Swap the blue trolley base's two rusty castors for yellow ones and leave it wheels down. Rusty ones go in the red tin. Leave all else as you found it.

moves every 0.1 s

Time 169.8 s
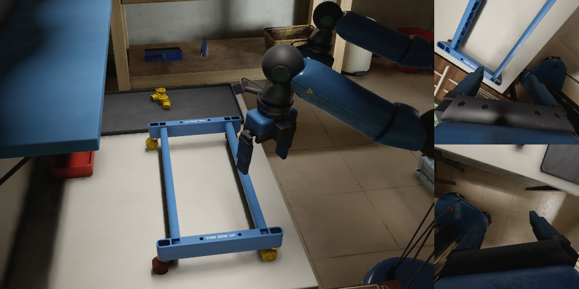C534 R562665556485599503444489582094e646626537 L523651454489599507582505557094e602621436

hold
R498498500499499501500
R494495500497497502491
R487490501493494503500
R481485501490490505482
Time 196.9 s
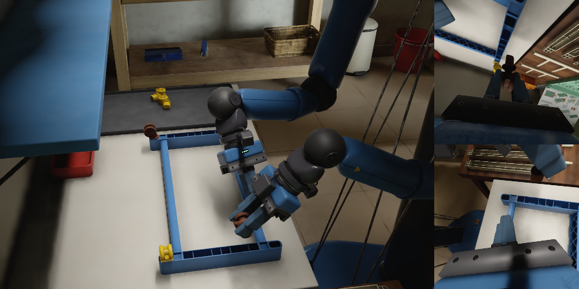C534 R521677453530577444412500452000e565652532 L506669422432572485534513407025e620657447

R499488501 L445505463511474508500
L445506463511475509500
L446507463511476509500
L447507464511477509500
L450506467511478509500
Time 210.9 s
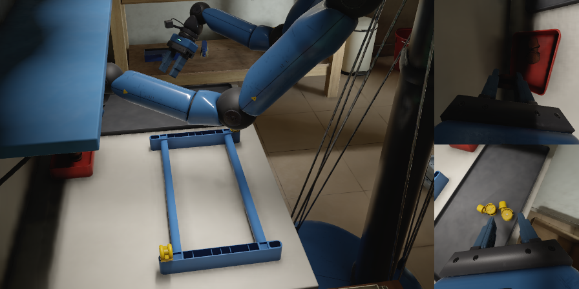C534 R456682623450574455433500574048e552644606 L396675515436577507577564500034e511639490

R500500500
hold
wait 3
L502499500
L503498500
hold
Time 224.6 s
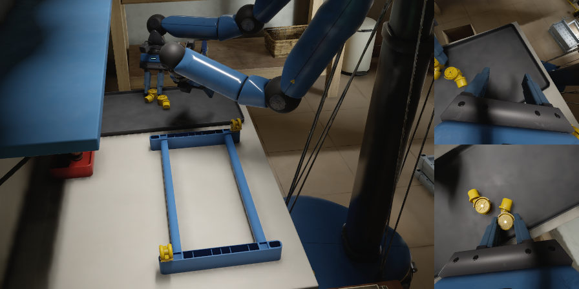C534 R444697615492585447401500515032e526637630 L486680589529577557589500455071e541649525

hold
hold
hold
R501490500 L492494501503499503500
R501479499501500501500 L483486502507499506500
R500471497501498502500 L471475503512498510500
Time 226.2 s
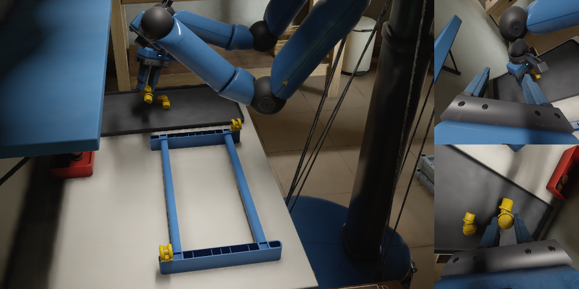C534 R443677581471591470443459429032e536644611 L449626568471547583574566488071e531645514

R498496453516468523500 L515468446500491501500
R499496452516468523500 L520474444501491499500
R499496451516468523500 L524480444502491498500
R499496451516468523500 L529487444502491497500
R499495450516468523500 L534495445501490495500
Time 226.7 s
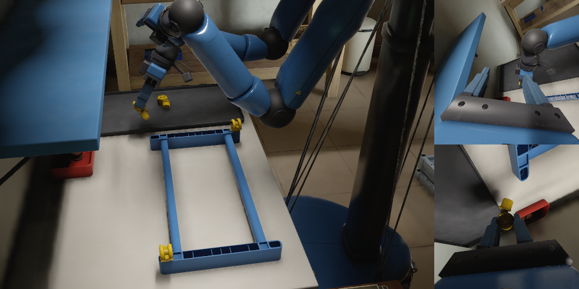C534 R442675555450582473512476404032e543646601 L460612538457546578575566503071e536647502

R500495450516468524500 L539507450501488492500
R501495450516469524500 L543518457502487490500
R502495450517469524500 L545532468503487488500
R501494451517470524500 L544544479503487486500
R501495455515473522500 L541552491502486483500
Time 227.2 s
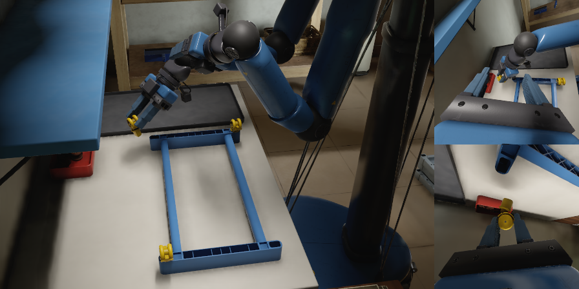C534 R442673529436567463562518424032e546646593 L481622518448551569582553522071e560655501

R502496460514476519500 L537558500501486480500
R502497468511481516500 L532561506500488478500
R501497475509485513500 L527561508500489477500
R500498483506489509500 L518558509501489477500
R501499489504493505500 L508552509501490479500
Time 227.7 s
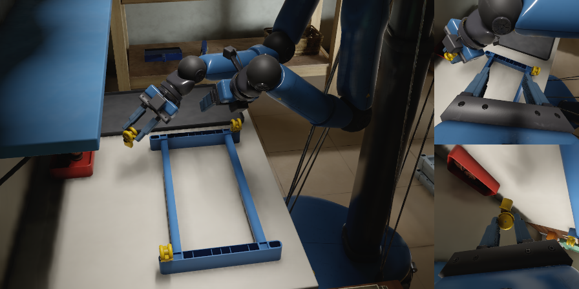C534 R443671510432555451573555460032e545644588 L499657519458570558588515546071e586656515

R501500495502497502500 L502538507500493485500
L499524505499496491500
R500499500 L499512503500497495500
L500505501
L500501500500500499500
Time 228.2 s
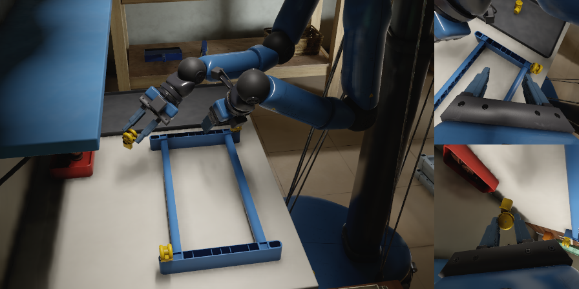C534 R443671509433555450574557463032e545643588 L499669522466576555585500553071e589656515

hold
hold
hold
B499500503
R500500500500500501500 B496500512
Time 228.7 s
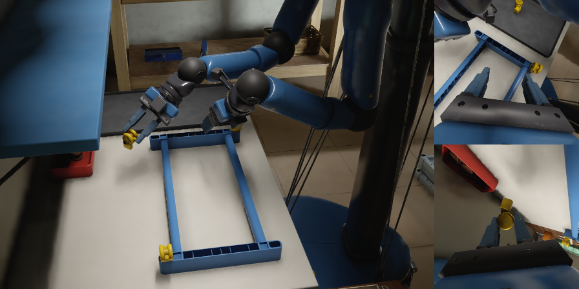C534 R444671508433555450574557463032e545643588 L499669521466577555585500553071e588656514

B492500525
B487501538
B483501548
B480501558
B478501566
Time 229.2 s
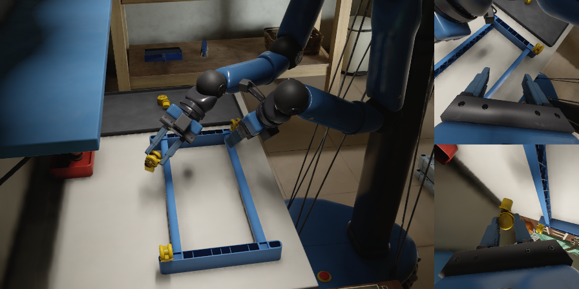C534 R464671481442554439579557477032e549644579 L517669504457577548574500567071e603656513

B477500571
R500499501 B476500573
B476500574
B476501572
B477500568
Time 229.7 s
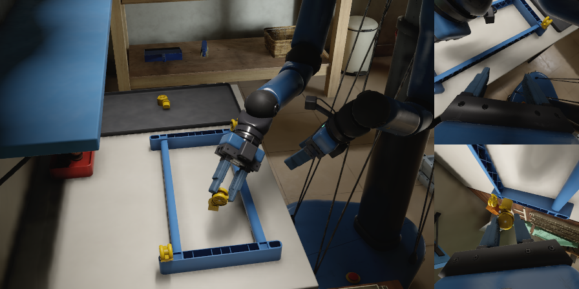C534 R501671449459554426582557497032e560644564 L546669485446576535555500584071e630656516

B480500561
B483500552
B487501542
B490501530
B495501517
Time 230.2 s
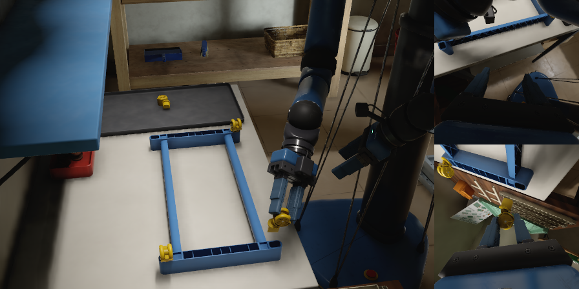C534 R534671433474554420581558513032e569644557 L571669476440576525538500593071e647656522

hold
hold
hold
hold
hold
